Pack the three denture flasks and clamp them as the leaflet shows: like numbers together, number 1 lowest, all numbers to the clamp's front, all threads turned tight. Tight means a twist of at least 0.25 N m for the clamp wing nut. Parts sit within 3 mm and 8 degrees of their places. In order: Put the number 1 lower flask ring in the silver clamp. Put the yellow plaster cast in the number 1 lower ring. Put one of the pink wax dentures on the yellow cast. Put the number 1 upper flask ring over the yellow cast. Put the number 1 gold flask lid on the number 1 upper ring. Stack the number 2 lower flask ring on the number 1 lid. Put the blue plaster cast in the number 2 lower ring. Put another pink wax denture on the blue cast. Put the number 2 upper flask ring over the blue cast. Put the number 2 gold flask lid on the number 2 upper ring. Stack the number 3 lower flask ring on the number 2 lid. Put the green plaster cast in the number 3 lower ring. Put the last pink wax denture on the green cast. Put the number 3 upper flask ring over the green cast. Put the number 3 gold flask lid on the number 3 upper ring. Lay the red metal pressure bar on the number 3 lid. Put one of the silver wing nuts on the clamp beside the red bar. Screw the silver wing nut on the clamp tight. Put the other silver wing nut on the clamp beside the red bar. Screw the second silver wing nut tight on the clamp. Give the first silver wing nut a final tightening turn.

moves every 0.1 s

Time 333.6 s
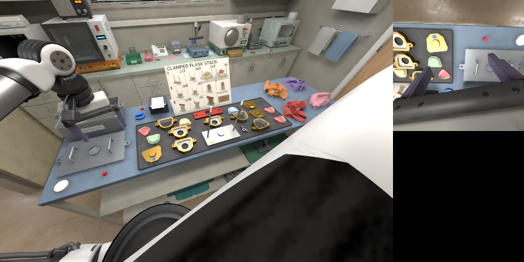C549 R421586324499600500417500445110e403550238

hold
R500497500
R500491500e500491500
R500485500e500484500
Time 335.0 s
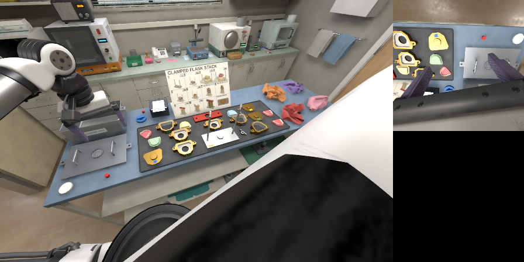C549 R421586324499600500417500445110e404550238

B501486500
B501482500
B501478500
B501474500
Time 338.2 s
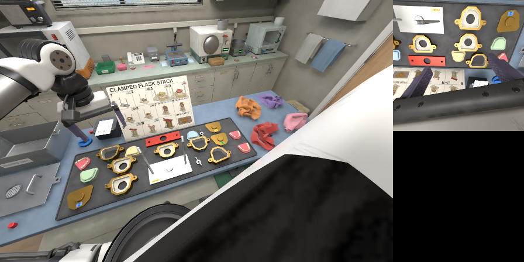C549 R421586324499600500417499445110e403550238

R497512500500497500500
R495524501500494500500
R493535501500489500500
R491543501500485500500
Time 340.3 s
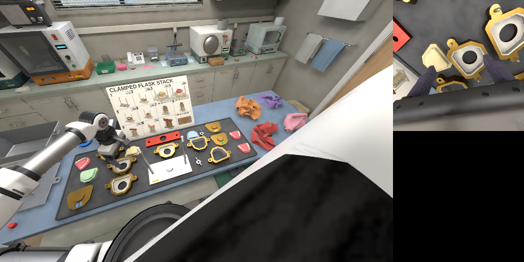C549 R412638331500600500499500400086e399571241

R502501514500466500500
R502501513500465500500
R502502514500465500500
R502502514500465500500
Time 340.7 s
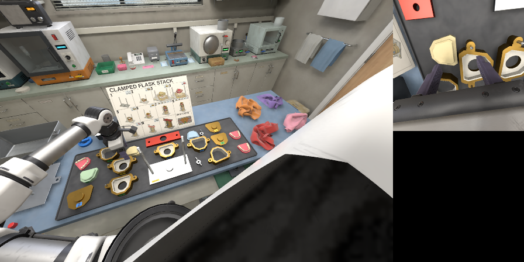C549 R413638337500600500550500413069e399571247

R502502515500466500500
R502504516500467500500
R502507516500474500500
R502510513500484500500
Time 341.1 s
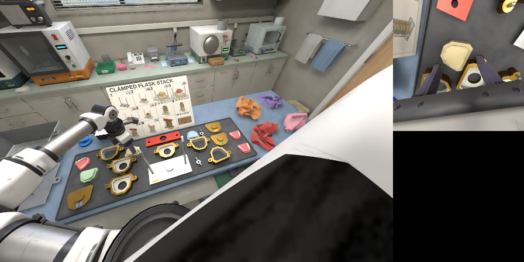C549 R414640344500600500581500442069e400571255

R501507507500493500500
hold
hold
R500500500500500500500
R500501501
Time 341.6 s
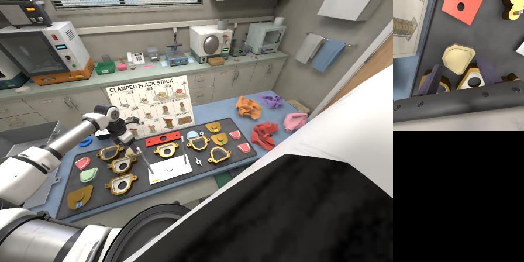C549 R414642345500600500584500445069e400572257

R500507500
R500514500
R500515500
R501513500e500509502
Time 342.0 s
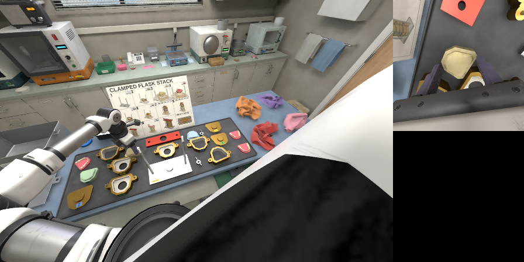C549 R414646345500600500584500445069e400574257

Re500506501
R500502500
hold
R500500499500500500485
hold
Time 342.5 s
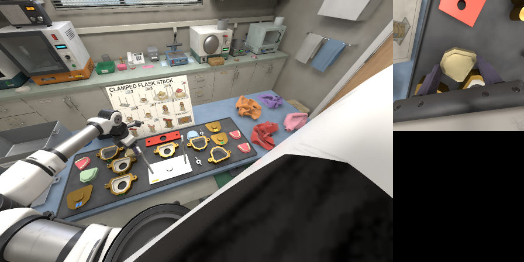C549 R414648345500600500584500445069e400575257

R500500500
hold
hold
hold
R500500500500500500493
R500500500500500500504
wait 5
R500495502
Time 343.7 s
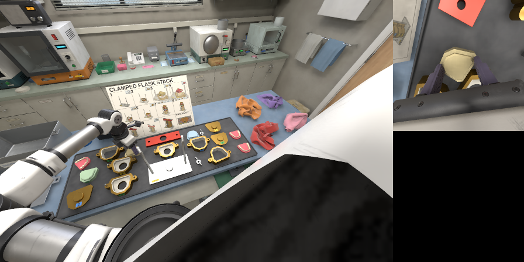C549 R414648345500600500584500445059e400575257

R500490505
R500491510
R500497513
R500502512
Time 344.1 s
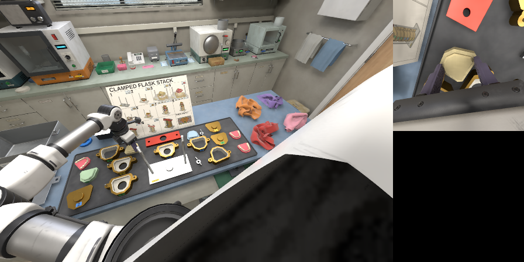C549 R414645349500600500584500445059e400574261

R500505509
R501504505
hold
hold
hold
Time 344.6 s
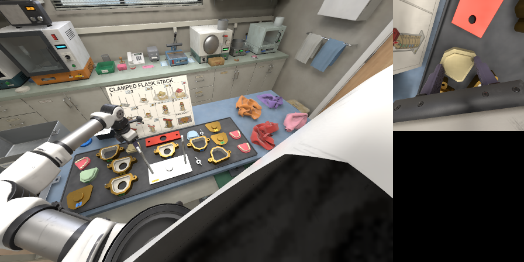C549 R414646351500600500584500445059e401575263

R500500500
R500502501
R500504500
R500504500
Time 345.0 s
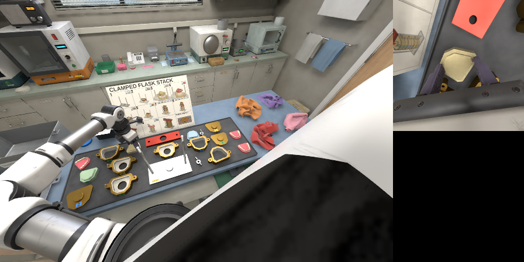C549 R414648351500600500584500445059e401575263

R500503500
R500503500
R500500500
hold
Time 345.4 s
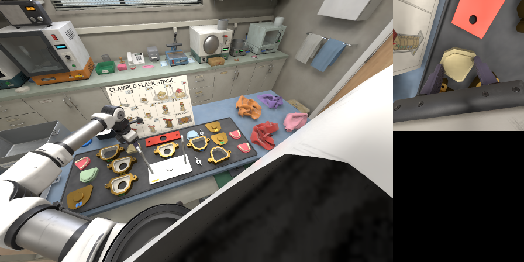C549 R414648351500600500584500445059e401576263

hold
hold
hold
hold
R500500500500500500510
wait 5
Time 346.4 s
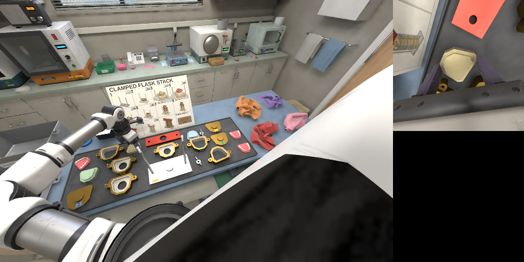C549 R414648351500600500584500445069e401576263

hold
R499493499
R499483498500501500500
R498479492500509500500
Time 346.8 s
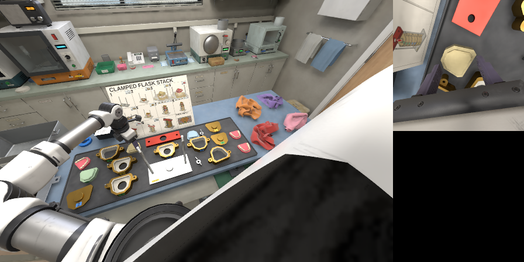C549 R414643351500600500582500443069e401574262

R498482483500519500540
R497487480500528500540
R496491480500532500540
R497495482500534500540
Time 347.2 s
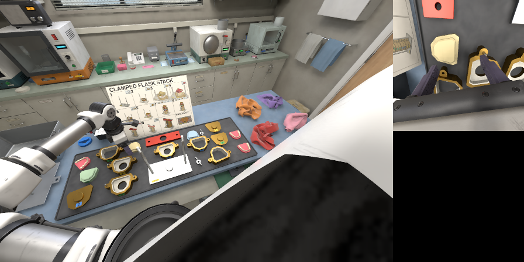C549 R412638342500600500551500414089e400570254

R497497483500535500529
R497497483500535500500
R497497482500534500500
R497498481500534500500
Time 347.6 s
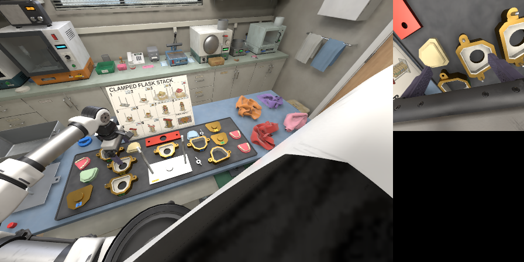C549 R411636335499600500501500400110e399570246

R497499479500534500500
R497502480500528500500
R497506481500518499500
R498506487500509499500
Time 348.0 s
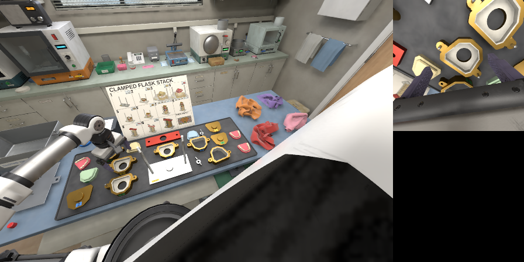C549 R410638326500600501466501406110e399571237

R499503495500503500500
hold
hold
R500508500499500500500
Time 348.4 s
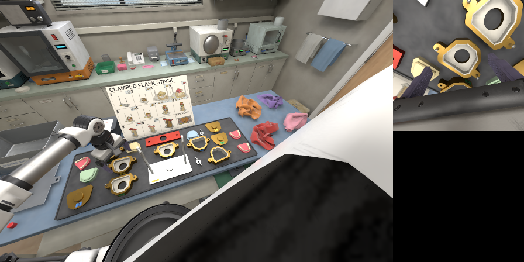C549 R410638326500600500464500407110e399571236

R500516500
R500519501
R500518501
R500516500
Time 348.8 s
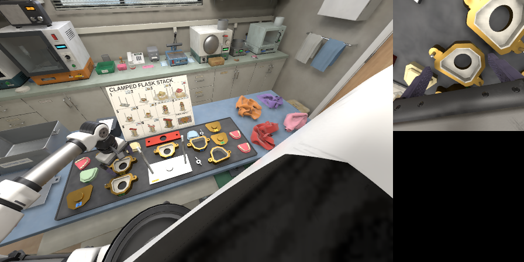C549 R410647326500600500464500407110e399575237

R500512500
R499507500
hold
hold
R500499500500500500477
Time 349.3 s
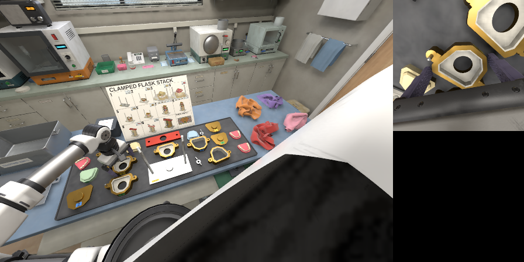C549 R410649326500600500464500407110e399576237

hold
hold
hold
hold
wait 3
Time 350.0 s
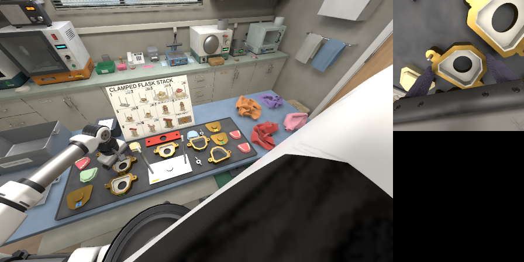C549 R410649326500600500464500407099e399576237

R501487500
R503473500
R505459500
R507450499e502479498
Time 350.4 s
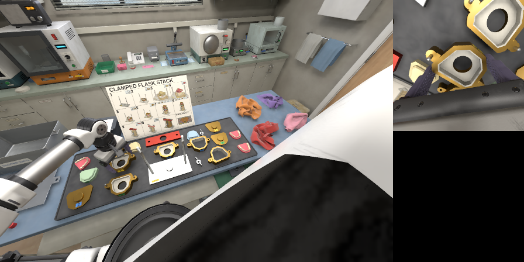C549 R411639326500600500464500407099e399571237

R508446499
R509446500
R510447500
R512448500
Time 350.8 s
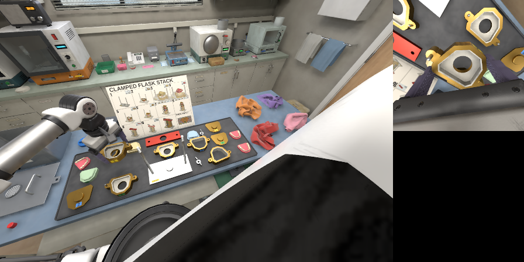C549 R415616325500600500464500407099e401560236

R515449499
R519451499
R527456499
R536462499499499500500
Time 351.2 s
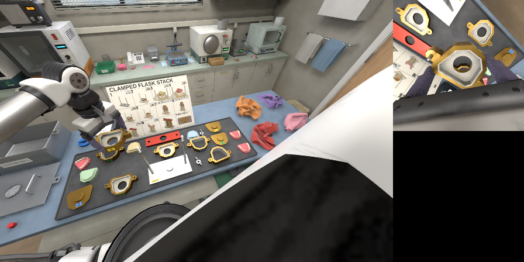C549 R424595325500600500464500407099e404550238

R543472498
R548482497
R551490497500500499500
R552496498e502495521
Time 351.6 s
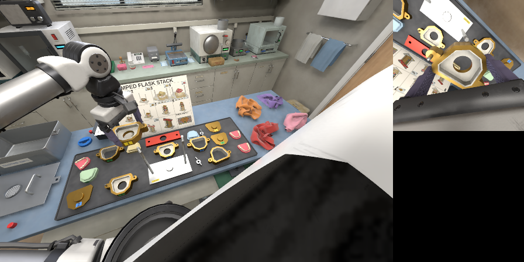C549 R444587324500600499465499406099e406542243

R551501498e500502527
R548503498e502499526
R537505498e503497521
R525506498e501503517
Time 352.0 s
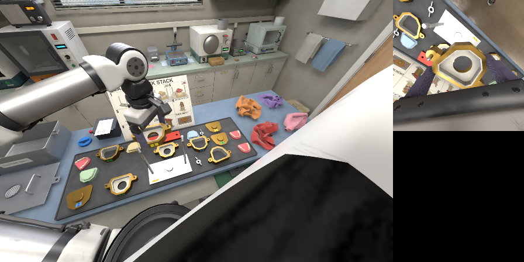C549 R464588323501600499465500406099e407541254

R513504499e499506511
hold
R500499500
hold
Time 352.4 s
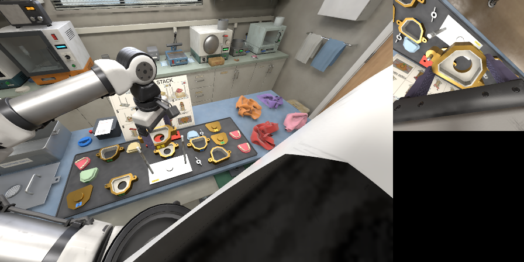C549 R467590323501600499465500406099e407543256

R500500500
R500506501500500501500
R500515502500501501500
R500526501
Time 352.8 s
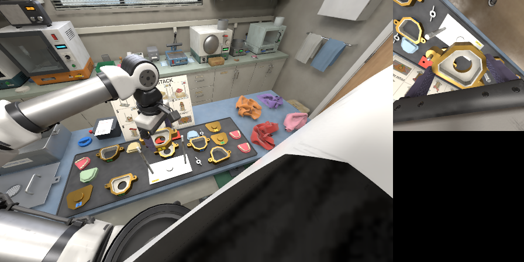C549 R467595323500600499464500407099e406544257

R500536500
R500543500
R500547500
R501550499
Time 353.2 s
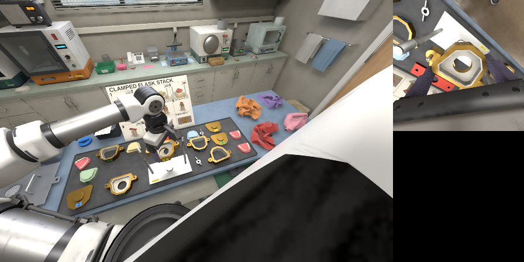C549 R467615323500600499464500407099e404552259

R501550499
R500548499
R500544500
R501535499
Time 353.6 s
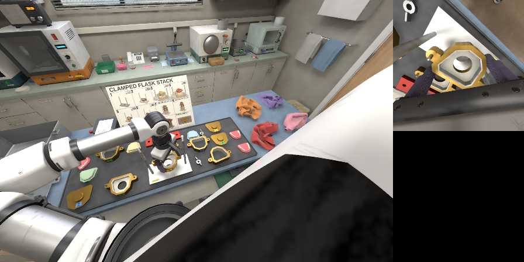C549 R467637323500600499464499407099e402562263

R500524499
R500511499
R500502500
hold
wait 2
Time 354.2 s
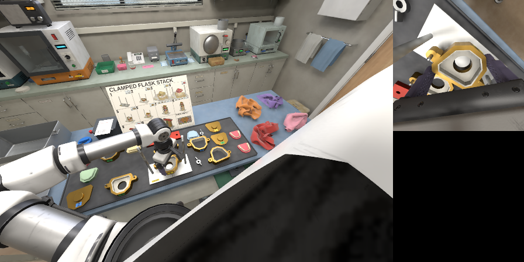C549 R467642323500600499464500407099e402565264

R500500499501500501500
R500502499
R500503499
R500503500
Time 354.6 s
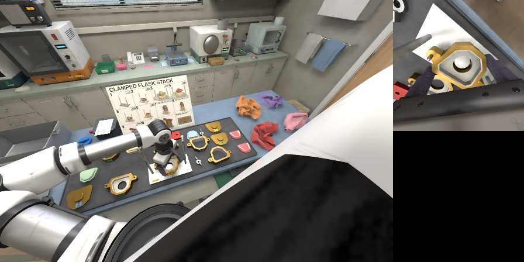C549 R467643323499600500464500407099e402566264

R500502500
R500502500
R500502500
R500503500
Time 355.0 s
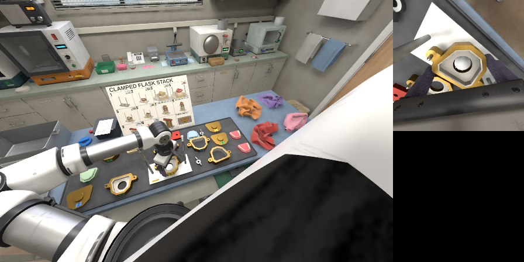C549 R467645323500600500464500407099e402567264

R500503500
R500502500
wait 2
R500498500
hold
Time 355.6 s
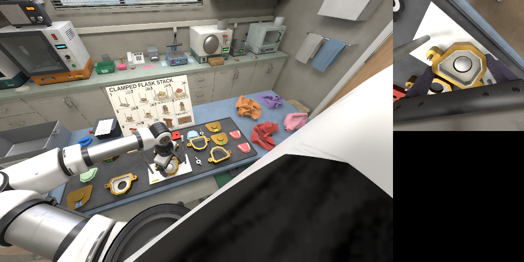C549 R467646323500600500464500407099e402567265

hold
hold
R500500500500500500511
hold
hold
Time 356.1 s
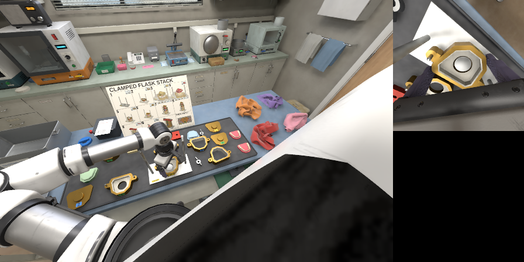C549 R467646323500600500464500407109e402567265

hold
R500496500
R500486499
R500474499
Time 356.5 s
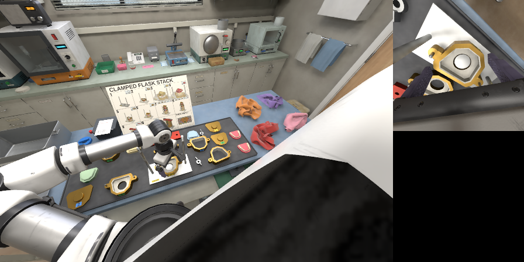C549 R467642323499600500464500407110e402566264

R500460500
R500451501
R499448500
R499448500
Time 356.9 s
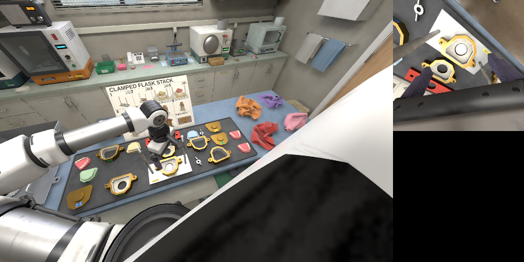C549 R467620323499600501464500407110e403555260

R499447501
R497447502
R492449504
R483454509500500500460
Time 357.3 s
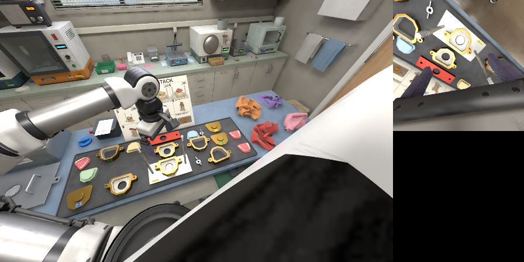C549 R465598324500600501464500407110e405547257

R471463515500500500460
R462476520500500500460
R456493523
R454508523500500500462
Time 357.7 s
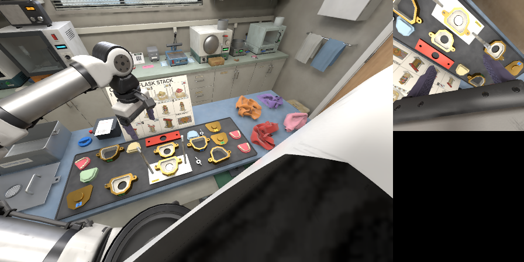C549 R448590333500600500464500407086e405546255

R456521522
R460530520
R465537518
R469542516
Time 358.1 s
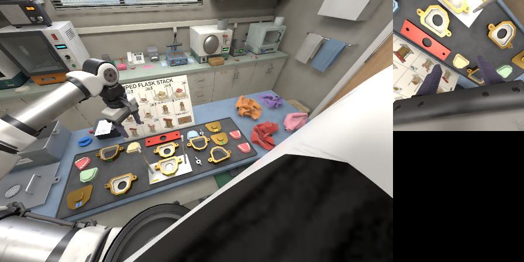C549 R432603341500600500464500407069e403555256

R472545515
R474546514
R475547513
R475547512
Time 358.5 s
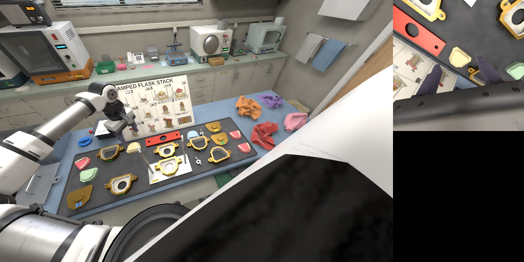C549 R420623347500600500464500407069e401565258

R476547512
R480544511
R485535508
R491524504
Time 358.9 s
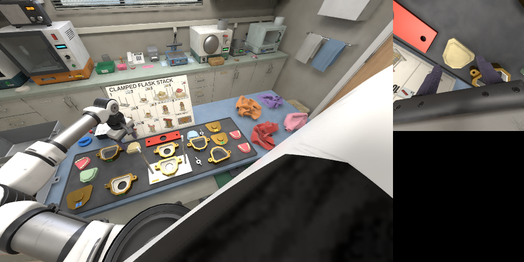C549 R412640351500600500464500407069e400575261

R497511502
hold
R500500500
hold
R500503500500501500500
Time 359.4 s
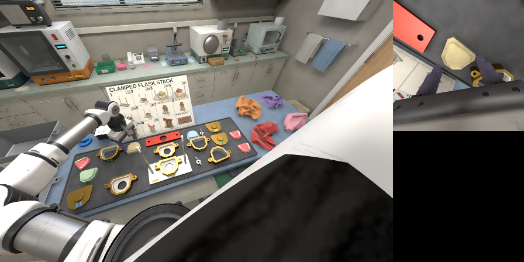C549 R412641351500600500464500407069e400576262

R501510500
R501515499500501500500
R501515499
R500511500
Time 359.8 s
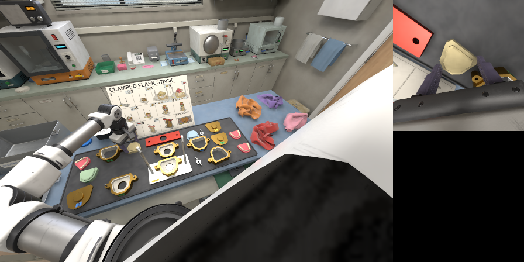C549 R412646351500600500463500407069e400579262

hold
R500501500
R501500500500500500484
hold
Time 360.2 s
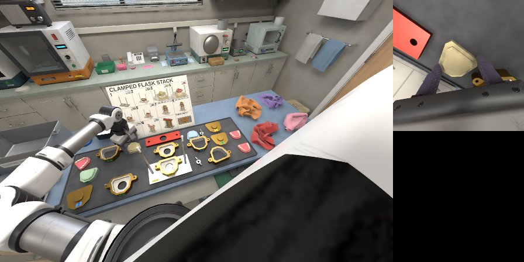C549 R412648351500600500463500407069e400579262

R500500500
hold
hold
hold
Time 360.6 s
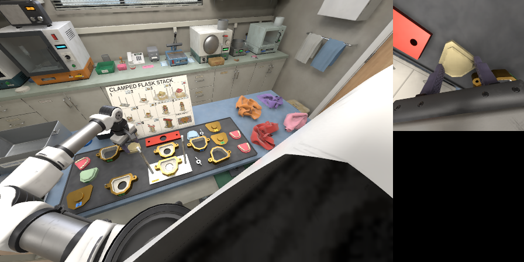C549 R412648351500600500463500407059e400579262

hold
R500500500500500500494
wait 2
R504488498
R510475495500499500500
R519466490500492500500
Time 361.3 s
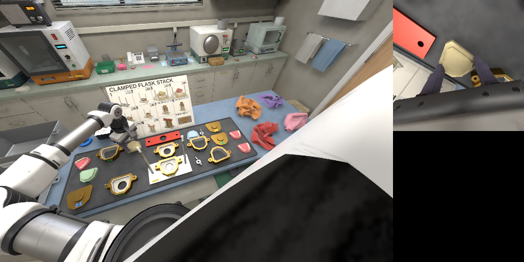C549 R415641349500600500465500406059e400576261

R527464486500484500500
R528466485499474500500
R527471485499466499500
R525474487500462499500
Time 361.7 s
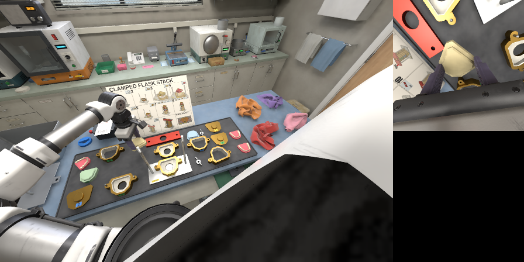C549 R427627343500600500506500400059e400568257

R523477488500462500500
R522478488499462500500
R521479489499462500500
R520480490500462500500
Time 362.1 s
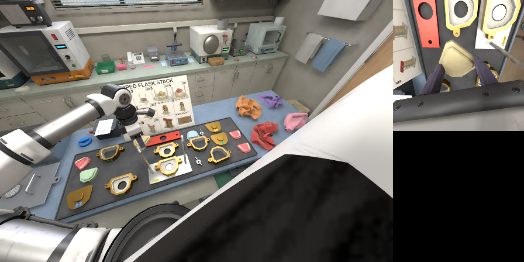C549 R437617338499600500560501420059e401559255

R520480490500462500500
R520481489500462500500
R520481490500463500500e506481498
R519481490500463500500e504487498
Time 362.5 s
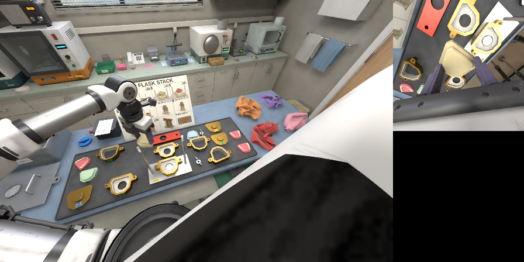C549 R446609334499600500594501465059e404550254

R519481490500462499500e502494499
R519482490500462500500e501496500
R520482489500462500500e502497503
R523483489500462500500e502495503
